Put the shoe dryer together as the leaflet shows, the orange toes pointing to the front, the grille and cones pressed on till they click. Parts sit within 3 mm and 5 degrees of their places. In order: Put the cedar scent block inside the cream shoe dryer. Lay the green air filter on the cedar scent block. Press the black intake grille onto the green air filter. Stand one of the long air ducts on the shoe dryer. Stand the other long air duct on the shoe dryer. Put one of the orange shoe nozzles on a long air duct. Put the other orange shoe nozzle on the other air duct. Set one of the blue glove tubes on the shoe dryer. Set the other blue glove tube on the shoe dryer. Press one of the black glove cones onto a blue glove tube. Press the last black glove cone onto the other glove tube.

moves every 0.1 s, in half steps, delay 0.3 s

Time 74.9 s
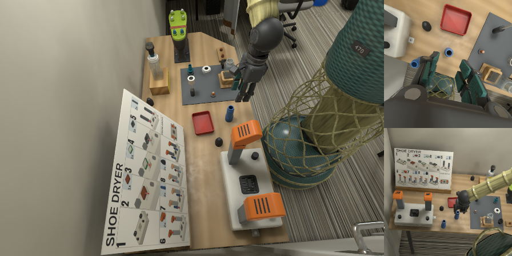C559 R537648376484599498485500599048e532512466

R500514500
R499504499
hold
R500500500
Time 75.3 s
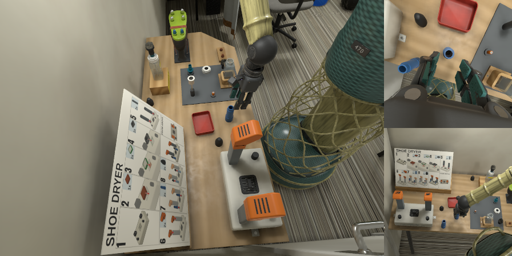C559 R536657376483598497485500599048e529517462

hold
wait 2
R497512497500500500497
R494526494500500500496
R491542494e482530482
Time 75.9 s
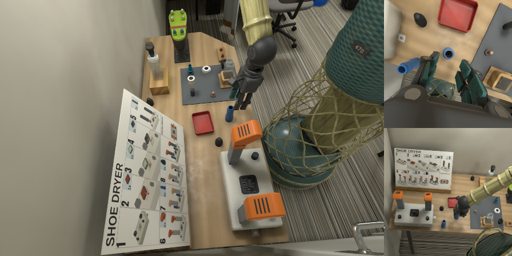C559 R536657376483598497485500599048e529517462

R490550496e479538479
R492550497e480536480
R493542499e483532483
R496530499e489522489
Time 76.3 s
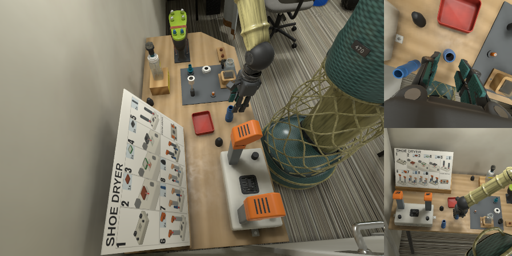C559 R535664375483599497485500599044e525523458

R497516500500498500474e494512494
R500508500e497508497
R500502500500500500500e499504499
Re500502500
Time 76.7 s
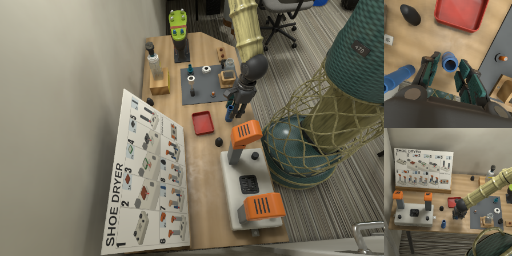C559 R533673375483599497485500599040e522528456

hold
hold
hold
R501488499
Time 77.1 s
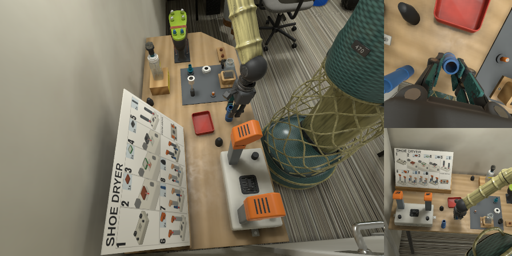C559 R533673375483599497485500599028e522528456

R501470499
R506442491
R513422482500502500500e527450510
R524418465e527452496
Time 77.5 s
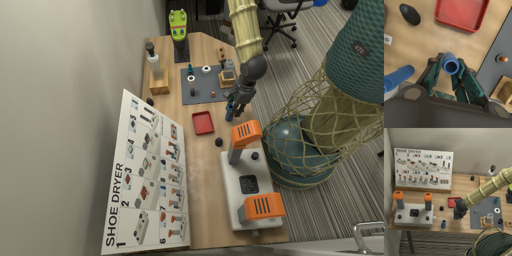C559 R533670375483599497485500599028e524526457

R532426448501504499500e524458473
R536440432e521464450
R539452423500504500500e517474438
R541462416e515482428
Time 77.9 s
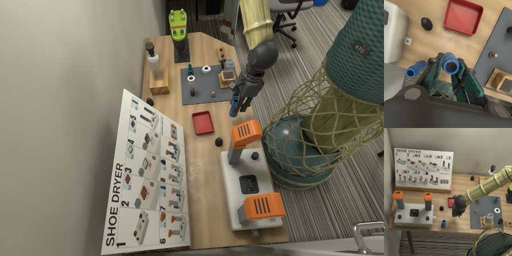C559 R538653367483599498487500599028e529515455

R541470414500504500500e515488422
R539478409e514496418
R533486407499504499500e512502417
R528496407e510510417
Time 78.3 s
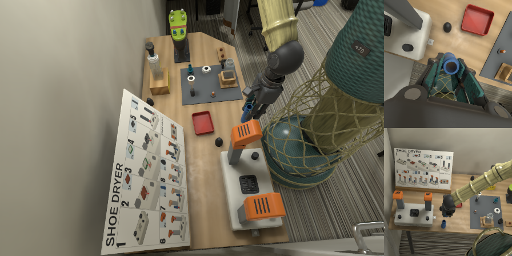C559 R547644347483599499490499600028e533510439

R521506411499502501500e507518419
R507518425499502501500
R494526449
R489524475
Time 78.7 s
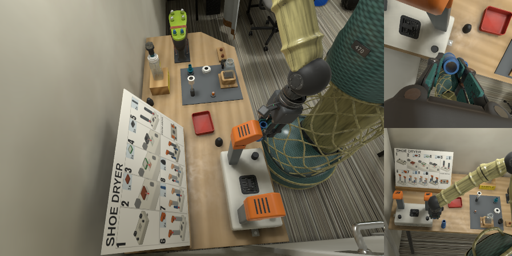C559 R553643329483599499492499600028e535512421

R490520493
R493510499
R497504500
hold
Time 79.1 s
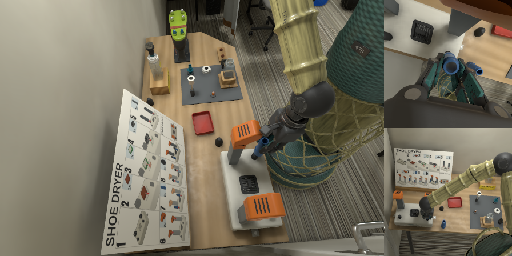C559 R551648322483599499492500600028e535516413

hold
hold
R497508500
R493516499
R496518499e492516497
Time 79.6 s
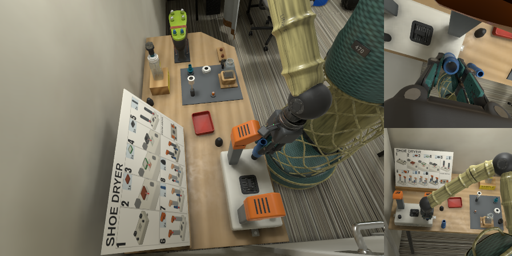C559 R551649322483598499492500600028e535516413

R500514500
R500514500
R500518500500502500500
R500522500
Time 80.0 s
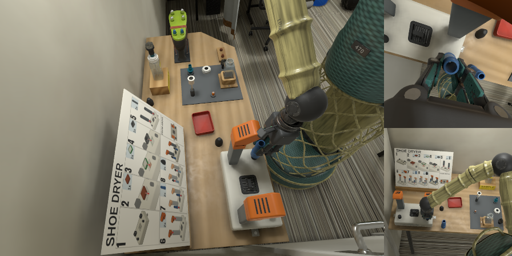C559 R550652322483599499492500600028e534519412

R500522500
R499520501
R499516501
R499510501
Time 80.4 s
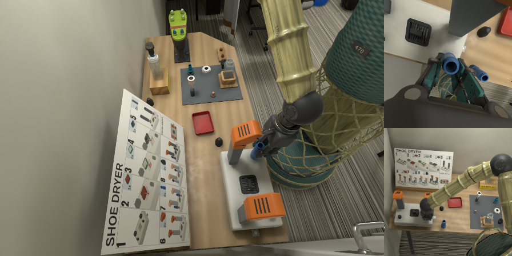C559 R550656322483599499493500600028e533521410

hold
hold
R499508501501500499514
hold
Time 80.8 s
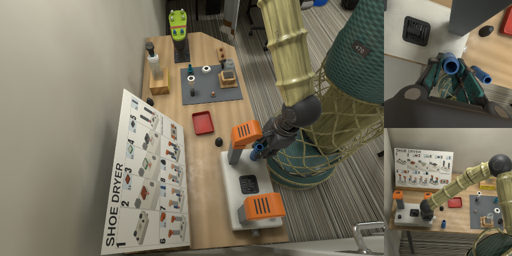C559 R550658322482598499493500600028e534521409

hold
hold
R503488500e497498508
R506474500e500490514
